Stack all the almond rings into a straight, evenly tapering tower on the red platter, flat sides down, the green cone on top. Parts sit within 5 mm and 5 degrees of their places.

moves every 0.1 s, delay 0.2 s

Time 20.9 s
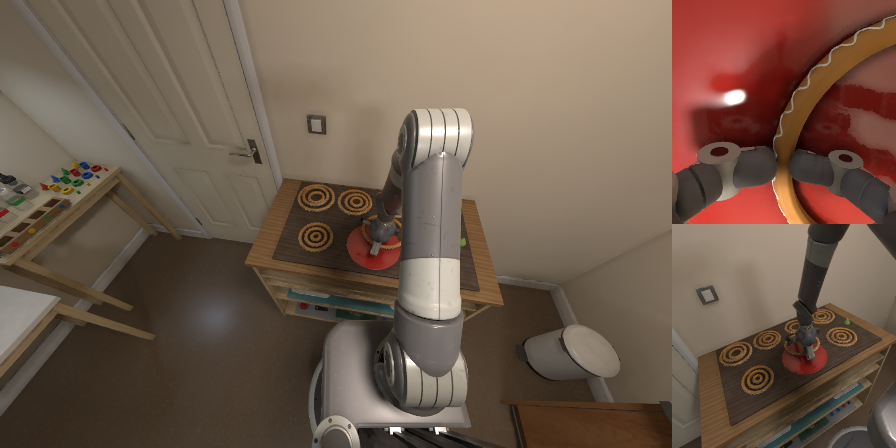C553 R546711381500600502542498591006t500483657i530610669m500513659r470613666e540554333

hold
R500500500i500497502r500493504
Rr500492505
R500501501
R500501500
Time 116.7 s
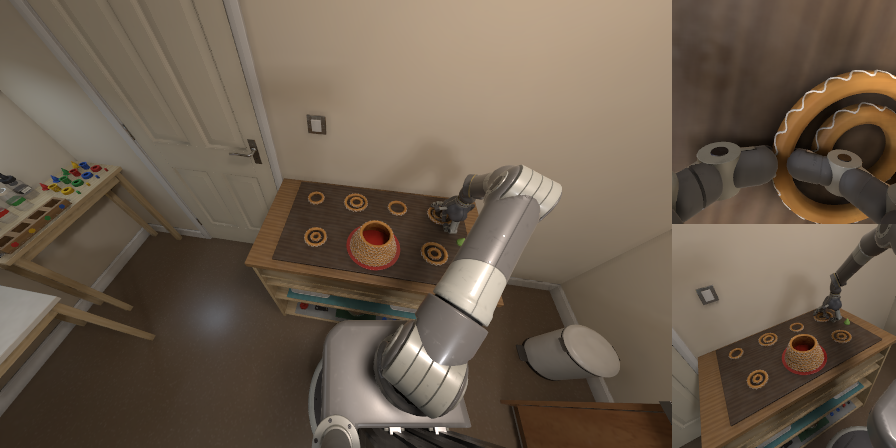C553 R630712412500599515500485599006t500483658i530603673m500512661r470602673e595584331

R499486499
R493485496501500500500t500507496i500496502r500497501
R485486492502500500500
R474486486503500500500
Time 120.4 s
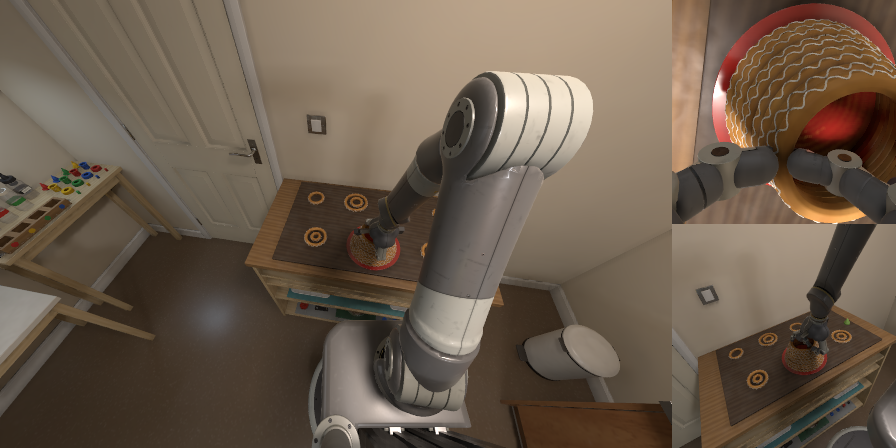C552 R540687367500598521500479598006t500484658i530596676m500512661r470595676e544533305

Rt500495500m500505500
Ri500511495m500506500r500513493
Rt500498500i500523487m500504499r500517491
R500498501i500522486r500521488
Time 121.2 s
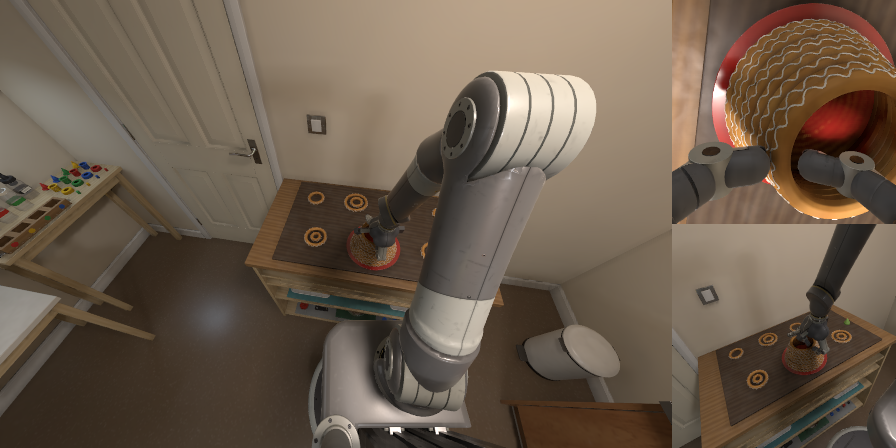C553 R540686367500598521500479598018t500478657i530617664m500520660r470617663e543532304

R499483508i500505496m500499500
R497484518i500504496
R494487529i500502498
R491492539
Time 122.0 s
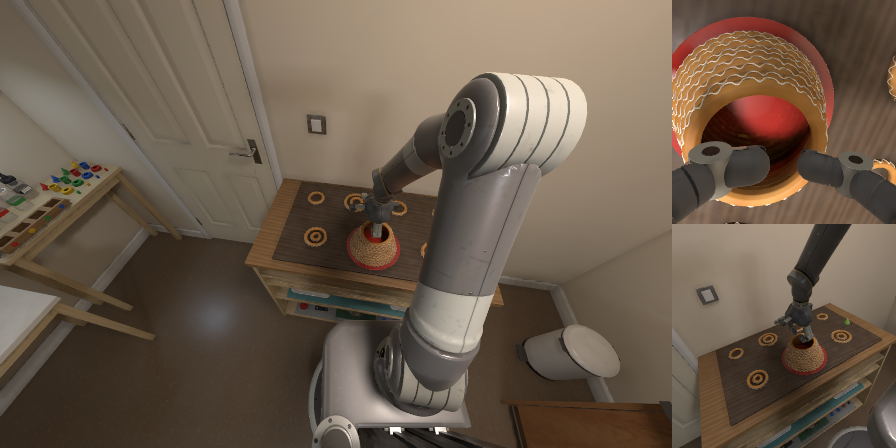C552 R536676387500598520500480598018t500478658i530625657m500519660r470624657e544534306

R490507548499500500500
R490509548499500500500
R490511548499500500500
R490515547
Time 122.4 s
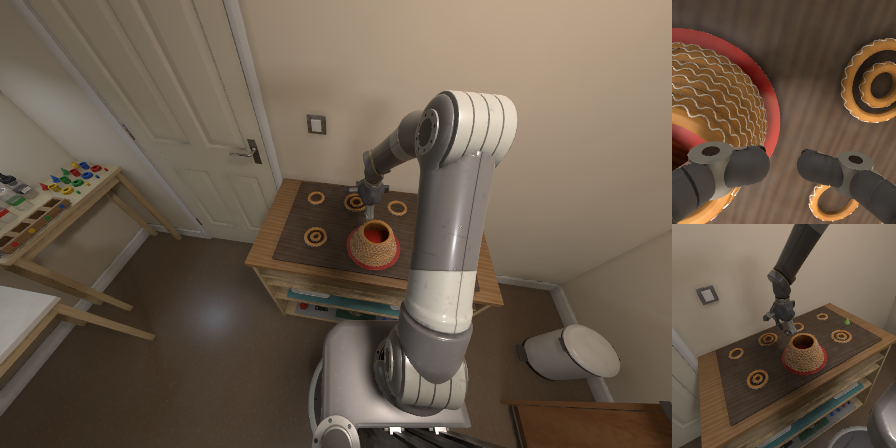C553 R532679409500599517500483599018t500478658i530625657m500519660r470624657e543544322

R491519545500500500500
R492525537
R494532528
R496533517
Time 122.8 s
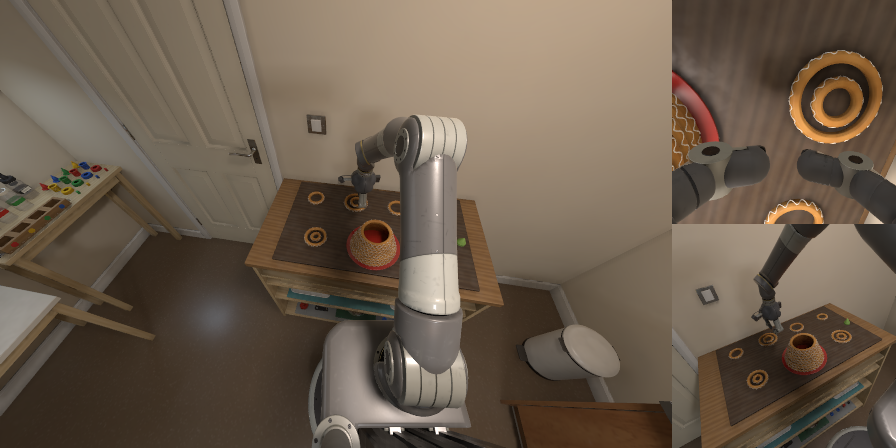C553 R528686429500599514500486599018t500478658i530625657m500519660r470624657e541559337

R499530508
R501523502501500500500
R501516500
R500509499
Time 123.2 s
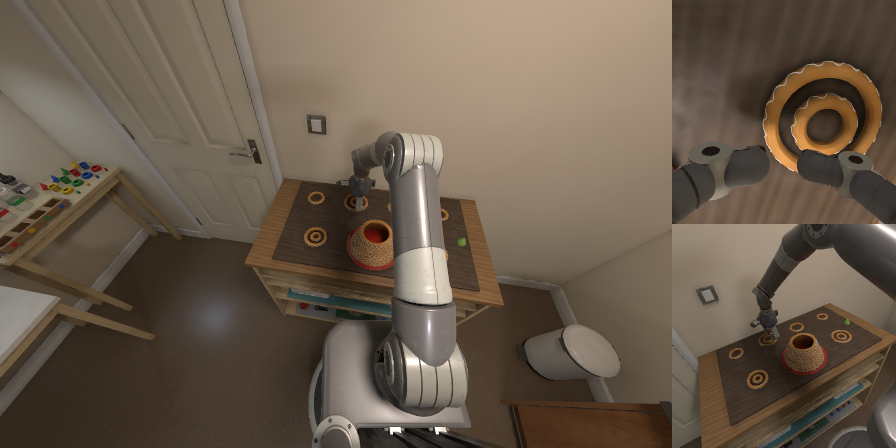C553 R526700436500599514500486599018t500478658i530625657m500519660r470624657e539573346

R500504499
hold
hold
R500508500
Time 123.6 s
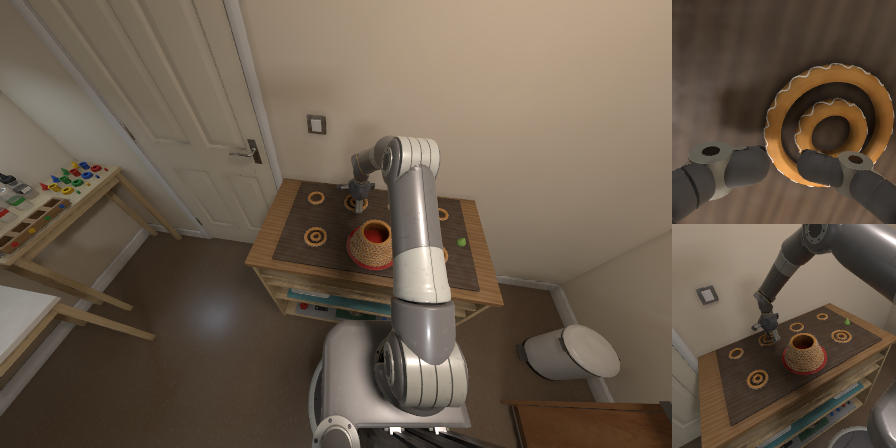C553 R526704436500599515500485599018t500478658i530625657m500519660r470624657e539576348

R500517500
R500519500
R500516500
R500510499
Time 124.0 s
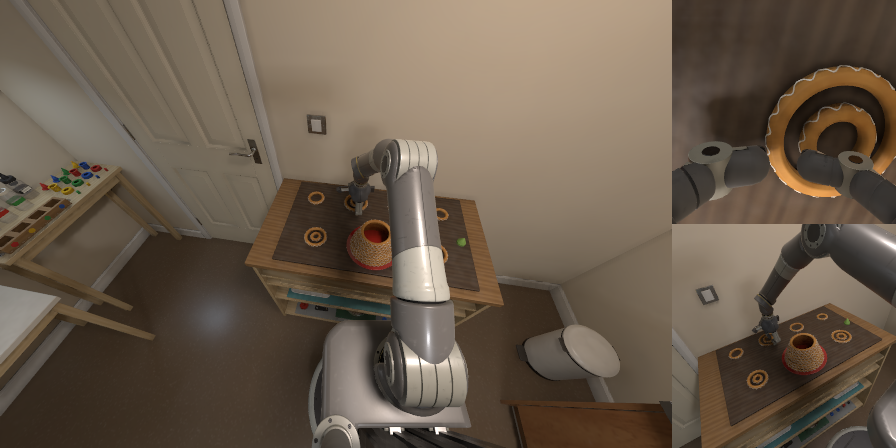C553 R527709436500599515500485599018t500478658i530625657m500519660r470624657e539578349

R500507497
R500504494
R500502491
R500500490
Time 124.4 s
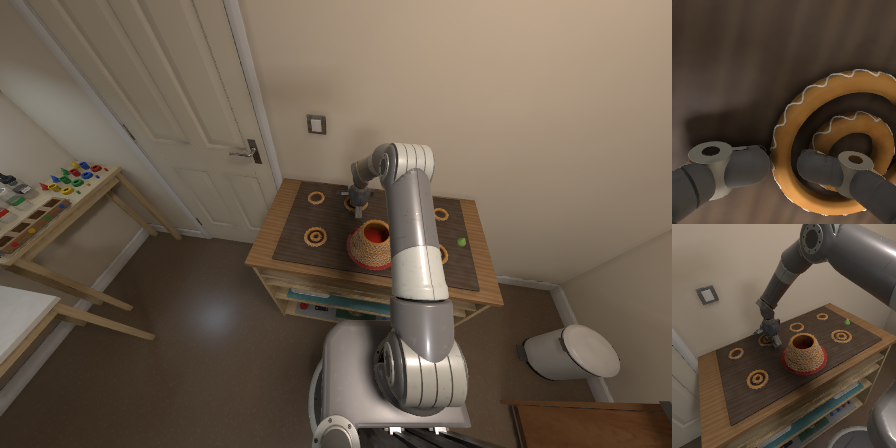C553 R527713435500599515500485599018t500478658i530625657m500519660r470624657e538581350

R500500492
hold
R500501499
R500502502
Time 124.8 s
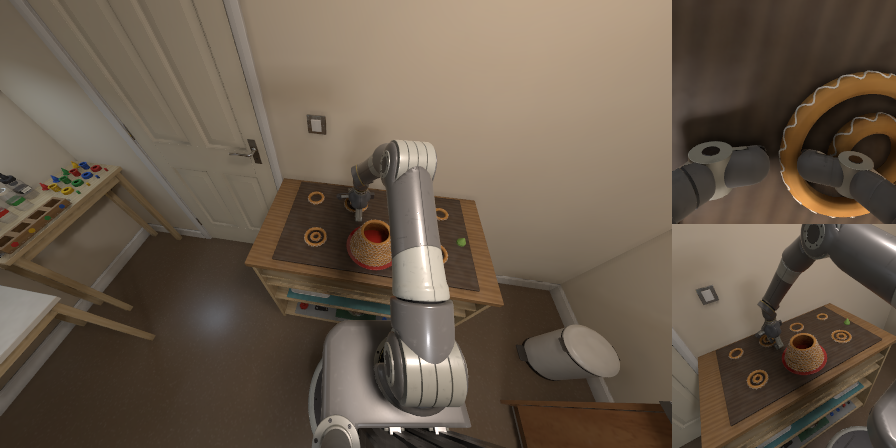C552 R527713432500599515500485599018t500478658i530625657m500519660r470624657e538578349

R500503503t500504500m500496500
R500502503t500505500m500495500
R500501502m500495500
Rt500503500m500495500
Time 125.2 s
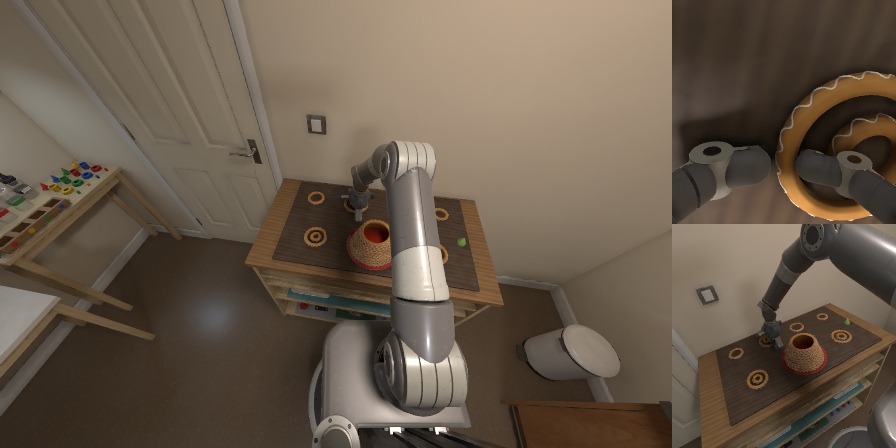C552 R527714432500599515500485599014t500480657i530625657m500517660r470624657e538579349

R500501501t500503500m500501500
R500501500t500498500m500499500
Rt500500499i500498502m500496498r500499501
R500500499t500501499i500494505m500494497r500494505
R500499499i500493506m500495498r500493506
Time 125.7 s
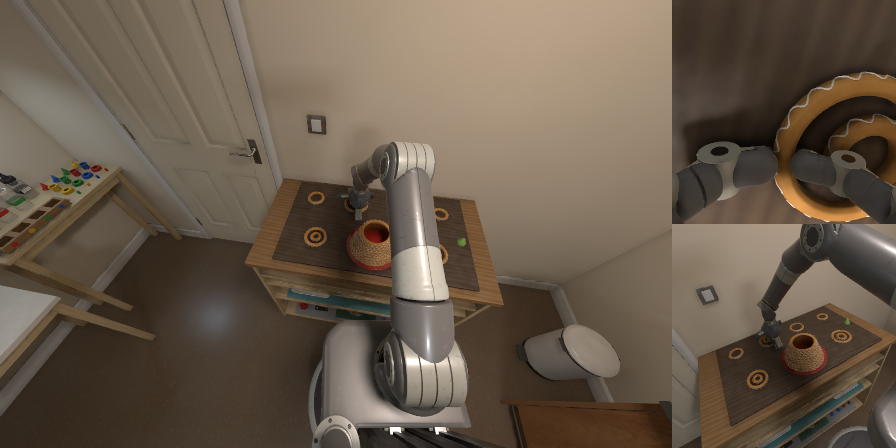C552 R527714433500599515500485599008t500483657i530625657m500515660r470624657e538580350

Ri500494505r500493505
Rt500503499i500494505r500494504
Ri500494504m500495498r500494505
Rt500504498i500495504m500494497r500493505
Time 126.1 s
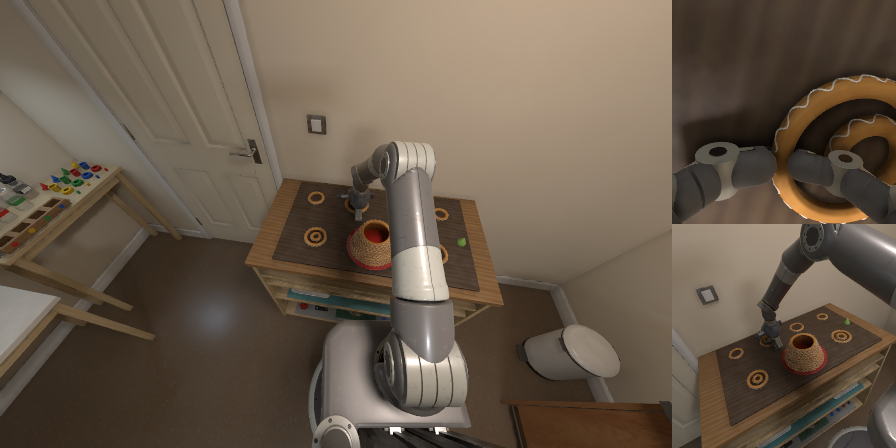C553 R527714433500599515500485599007t500483657i530619662m500513659r470618663e538580350

Rt500505498i500495503m500493497r500493505
R500498502i500494504m500492496r500497502
R500497503t500506498m500491496r500496503
R500496504t500506497i500494504m500490495r500495503
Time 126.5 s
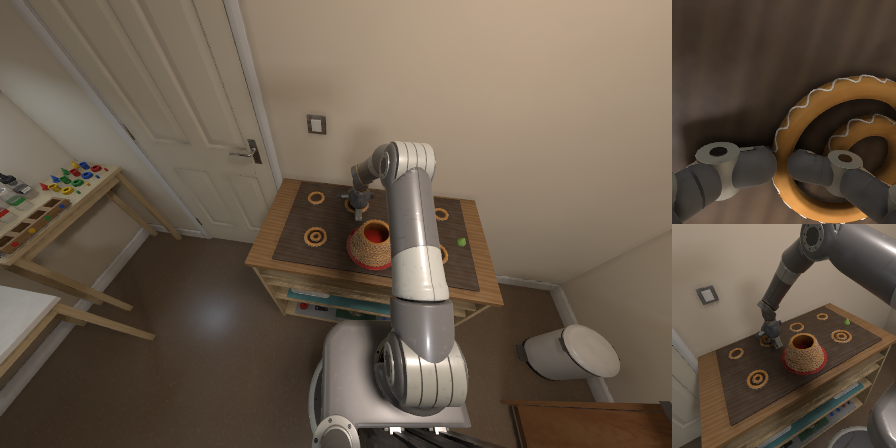C553 R527714433500599515500485599007t500483657i530612667m500512660r470609669e538580350

R500494505t500507496i500494504m500489494r500496502
R500492503
R500490501i500497502r500496502e504495498
R500487500t500505498m500492496r500494503
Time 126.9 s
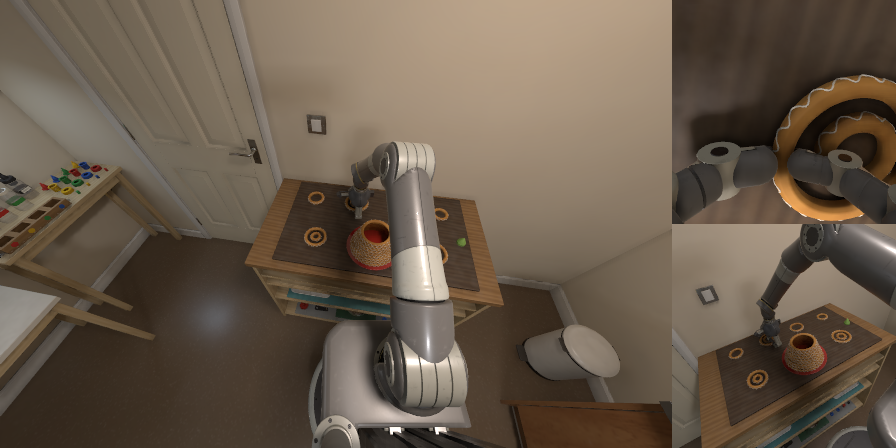C553 R527712434500599515500485599006t500483658i530605672m500513660r470605672e538580350

R501485500t500503498i500499500m500494497
R500482499t500503499i500501499
R500479498501500500500
R501472496503500500500i500499500
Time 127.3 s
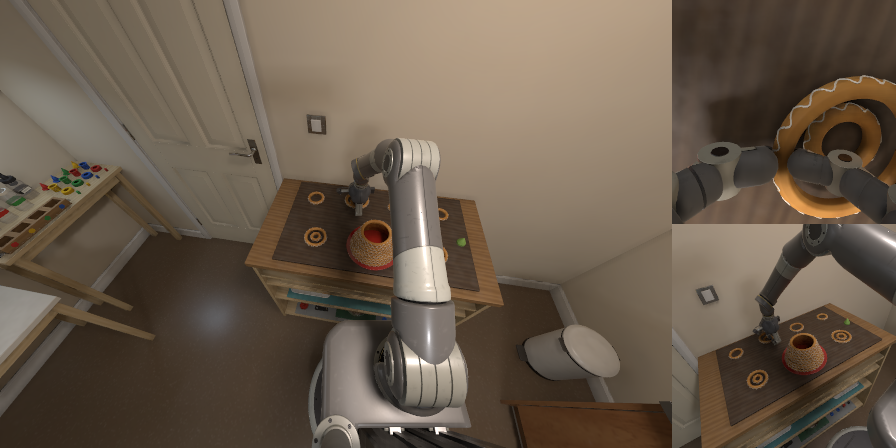C553 R527707435500599515500485599006t500484658i530602674m500513661r470600674e539577348

R502467491503500500500i500499500r500501499
R504463482503500500500
R506464474i500498501
R508468466501500500500t500504498i500496502m500492495r500499501
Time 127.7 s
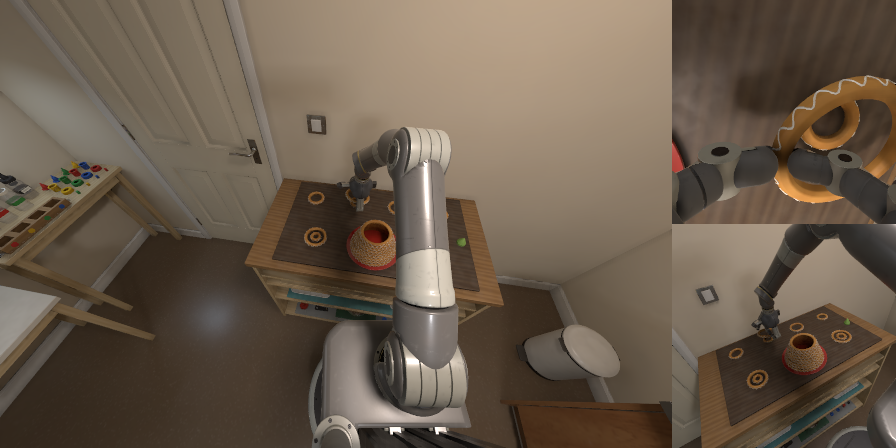C553 R527695432500598519500481598006t500484658i530601673m500513661r470599675e540567342

R509475460i500495502m500491495r500497502
R510482456t500505497i500496502m500490494r500496502
R510487454t500506497i500497501m500489494
R511490454i500498501m500488493r500498501
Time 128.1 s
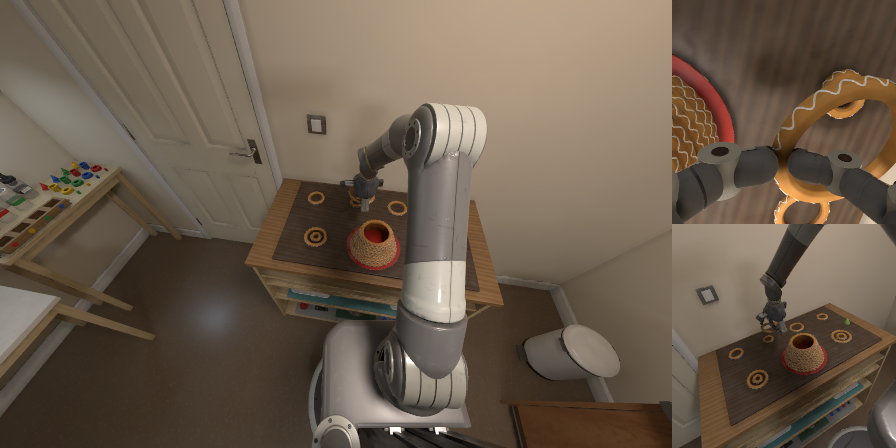C553 R530681418500598522500478598006t500484658i530598675m500513661r470599675e542550329

R511492453
R511495453r500499500
R511497453t500504498i500499501m500491495
R510499456t500505497m500490494
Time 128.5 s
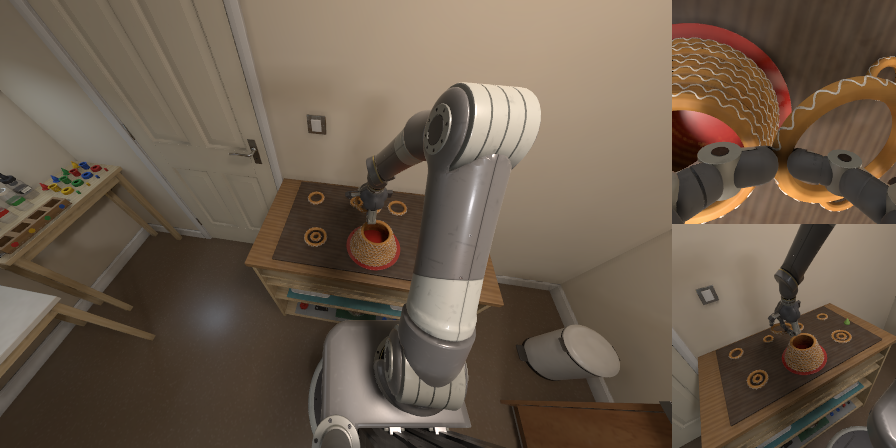C553 R535676398500598522500478598006t500484658i530595676m500512661r470596676e543538314

R509500460t500506497i500499500m500489493
R508502466t500505498m500490494
R507503473t500504498m500491495
R505505482t500503499i500501500m500494496
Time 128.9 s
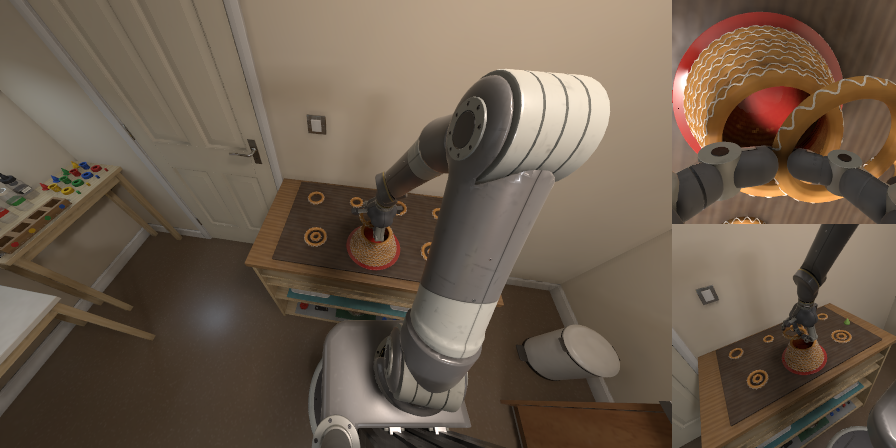C552 R539675378500598522500478598006t500484658i530595677m500512661r470595676e544531301

R502506490i500503499r500502499
R501504496i500504498r500504499
Rr500504498
hold
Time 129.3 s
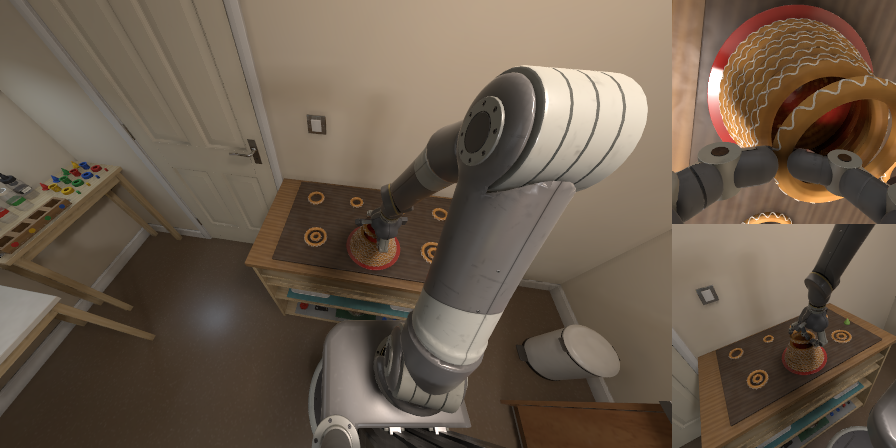C552 R541677369500598521500479598006t500484658i530596676m500512661r470595676e545529297

hold
R500501500i500502499r500502499
R501503500
R501503500
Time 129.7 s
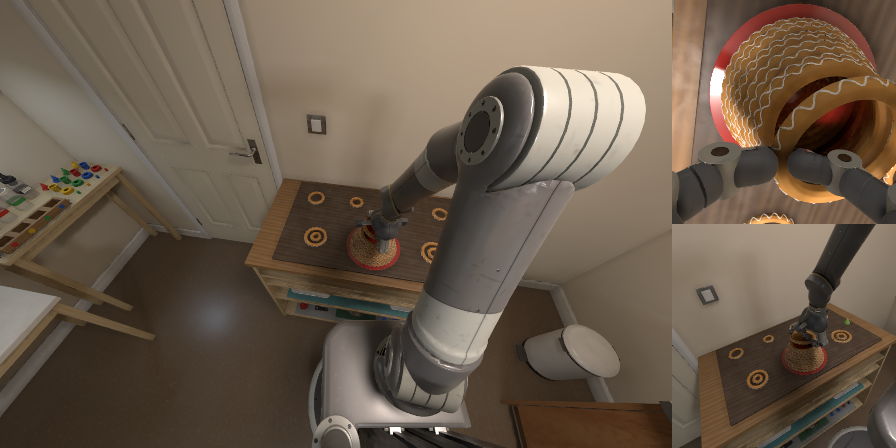C553 R541678369500598521500479598006t500484658i530599674m500512661r470599674e545530297

R500503500
R499506500
R499510499
R499511499
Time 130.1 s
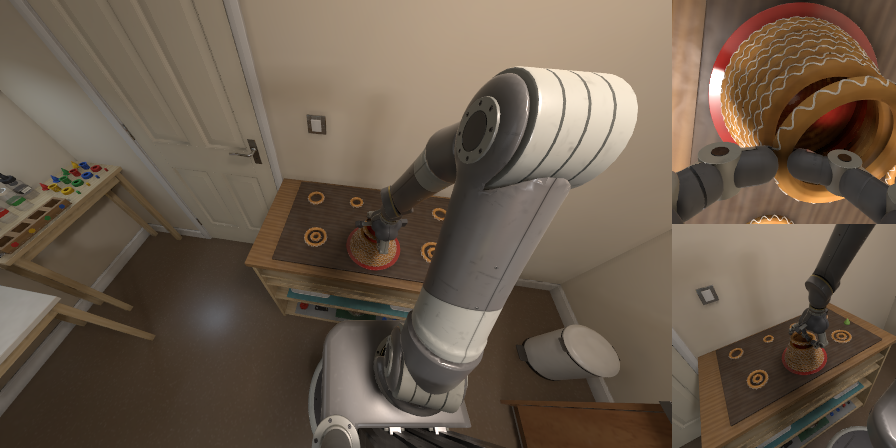C552 R541679369500598521500479598006t500484658i530600674m500512661r470600674e545530299

R500510499t500502499m500495497
R500506499t500501499m500499499
Rt500499500m500501500
R500500500t500498500m500502500
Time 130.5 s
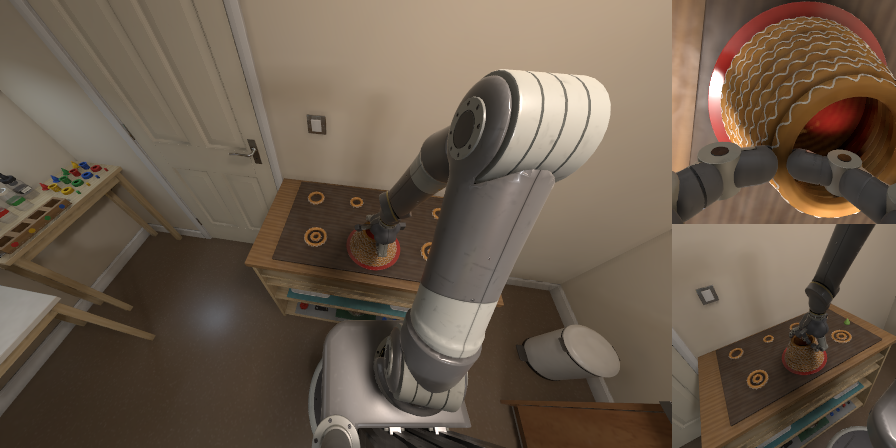C553 R541684369500598521500479598006t500483658i530600674m500512660r470600674e545532303

R500500500t500496500m500504500
Rt500495500m500505500
Ri500512493m500506500r500512493
Rt500498500i500518489m500504500r500516491
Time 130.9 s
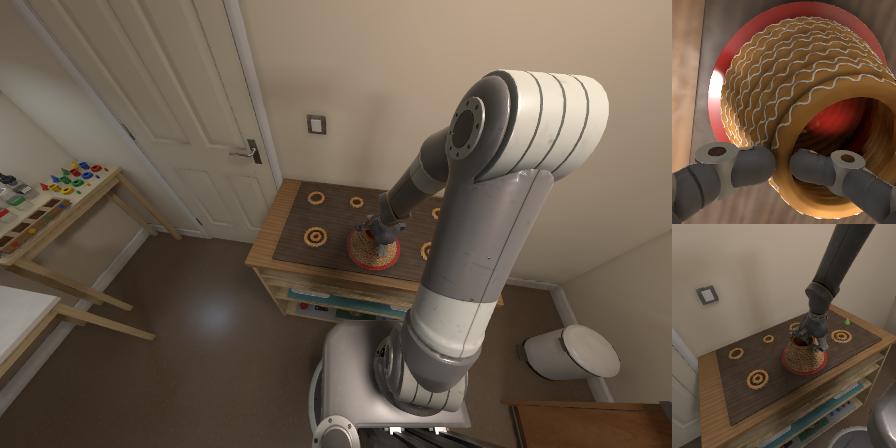C553 R541684369500598521500479598011t500481658i530600674m500515660r470600674e544532303

R500498500i500519488m500502500r500516490
R500496500i500512491r500513490
R500492500i500507494
R500488500i500504496r500506495
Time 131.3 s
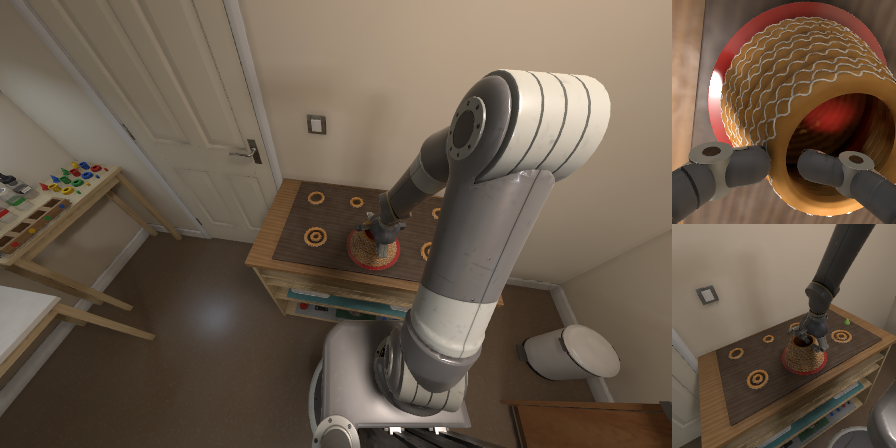C553 R541684369500598521500479598018t500478658i530619662m500520660r470617664e544532303

R503485500r500503497
R509482499i500502499
R520485498
R533491496499500500500r500503497
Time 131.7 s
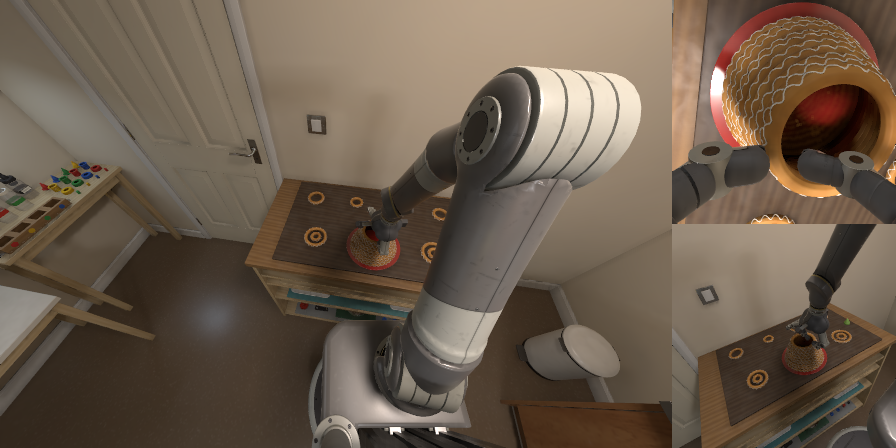C553 R542678368500598521500479598018t500478658i530624657m500520660r470623658e545530298

R542500496r500503497
R548507496499500500500r500503497
R549513495
R549515494498500500500r500503497
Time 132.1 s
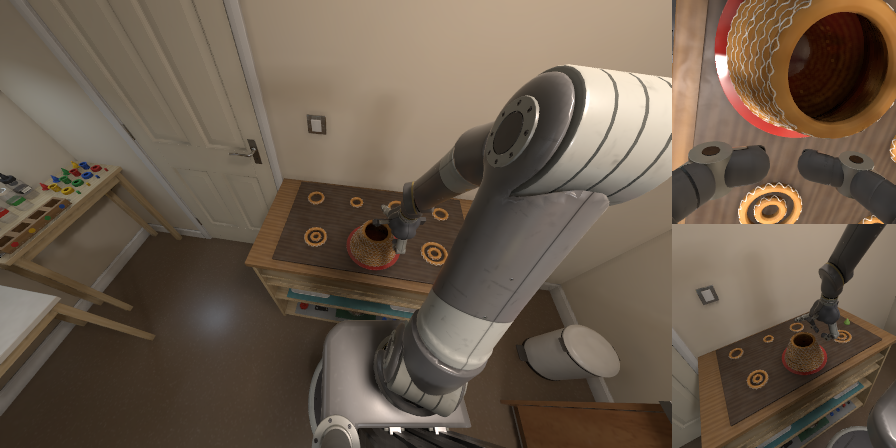C552 R557675367500598520500480598018t500478658i530625657m500520660r470619662e550528293

R548517494r500503497
R548519495498500499500r500503497
R547521495498500499500
R546521495r500505496e534517508
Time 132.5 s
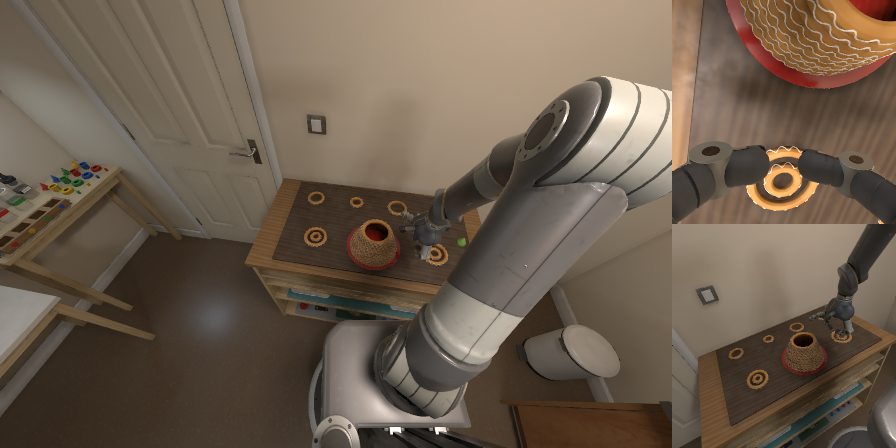C552 R579682364499598518499482598018t500478658i530625657m500520660r470617664e562532297

R544523495499500499500
R540524495r500506495
R531525497r500505496
R521524498r500505496
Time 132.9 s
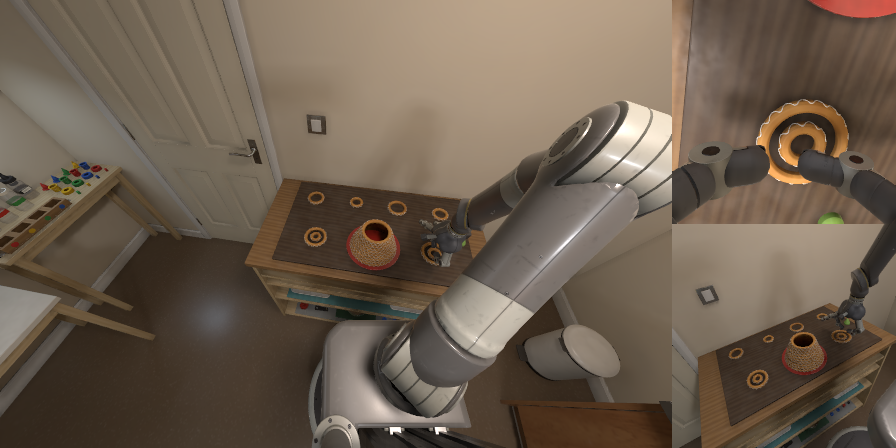C552 R599693362500599515499485599018t500478658i530625657m500520660r470620662e577540301

R511520498500501500500
R504514500
R501508500500500499500r500502498
hold
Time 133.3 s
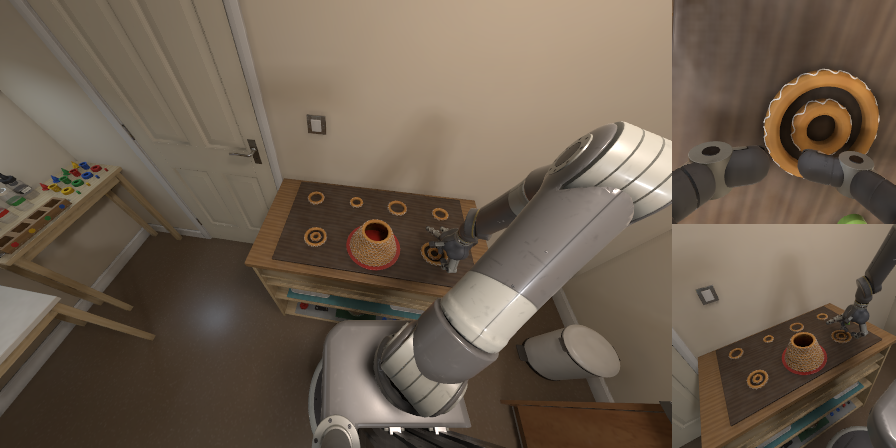C553 R607702361499599515500485599018t500478658i530625657m500520660r470623658e587548305

hold
hold
R500509500
R500518500
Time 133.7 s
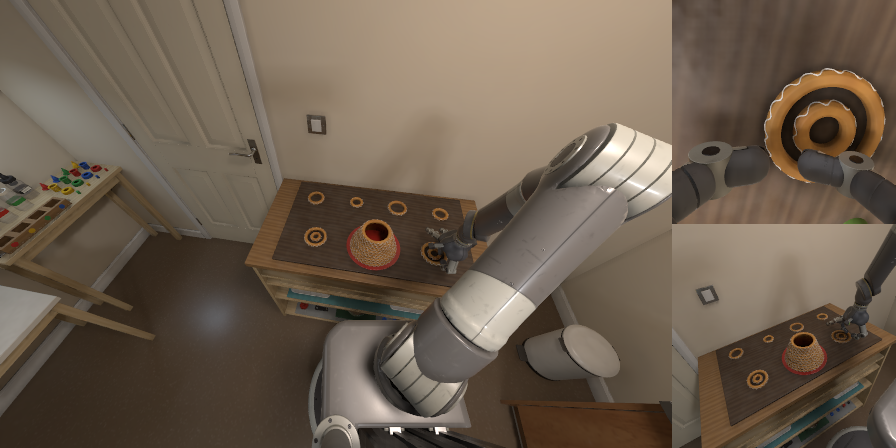C552 R607704361500599515499485599018t500478658i530625657m500520660r470623659e587549307

R500519500
R500515500
R499511498
R500507497500500500500
